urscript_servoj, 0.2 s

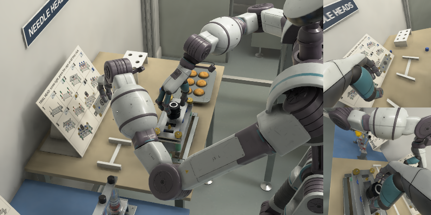R joints 60 57 -62 132 57 -64 20, 502 -103 178, 2 -1 -100, 65 76 1, 53, tips 23 21 154, 34 94 154, 8 95 155. L joints 59 17 -43 94 39 -82 13, 748 -44 193, 0 0 -100, -82 58 0, 38, tips 21 -29 153, 34 -87 154, 9 -87 154. Torso joints 554. Base. Camera 92 1259 1349, 25 -73 -64, -95 -30 -3
servoj([1.0497, 1.0017, -1.0767, 2.3125, 0.9863, -1.1106, 0.3535]) # right
rq_move(141) # right
set_thumb([0.023, 0.021, 0.154]) # right
set_index([0.034, 0.094, 0.154]) # right
set_middle([0.008, 0.095, 0.155]) # right
servoj([1.0356, 0.2986, -0.7530, 1.6477, 0.6809, -1.4286, 0.2235]) # left
rq_move(173) # left
set_thumb([0.021, -0.029, 0.153]) # left
set_index([0.034, -0.087, 0.154]) # left
set_middle([0.009, -0.087, 0.154]) # left
set_torso([0.554])
set_base([0.000, 0.000, 0.0000])

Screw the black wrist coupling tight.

servoj([1.1007, 1.0069, -1.1019, 2.2173, 1.3001, -1.0368, -0.1166]) # right
rq_move(108) # right
set_thumb([0.022, 0.014, 0.153]) # right
set_index([0.033, 0.104, 0.154]) # right
set_middle([0.009, 0.105, 0.154]) # right
set_index([0.033, -0.088, 0.154]) # left
set_base([0.000, 0.000, -0.0003])
